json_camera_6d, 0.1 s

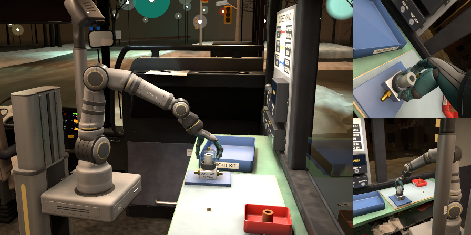R 117 146 1412, -1 98 22, 100 -1 7, 59, tips 13 3 104, 17 75 105, 4 75 105. Base. Camera 1424, 0 -97 -22
{"arm": {"position": [0.117, 0.146, 1.412], "rotation": [-0.068, -0.218, 0.974, 0.998, -0.007, 0.068], "gripper": 0.059, "thumb": [0.013, 0.003, 0.104], "index": [0.017, 0.075, 0.105], "middle": [0.004, 0.075, 0.105]}, "base": [0.000, 0.000, 0.000]}

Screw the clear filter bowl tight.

{"arm": {"position": [0.118, 0.145, 1.411], "rotation": [-0.421, -0.194, 0.886, 0.907, -0.089, 0.412], "gripper": 0.060, "thumb": [0.013, 0.003, 0.104], "index": [0.017, 0.075, 0.105], "middle": [0.004, 0.076, 0.105]}, "base": [0.000, 0.000, 0.000]}
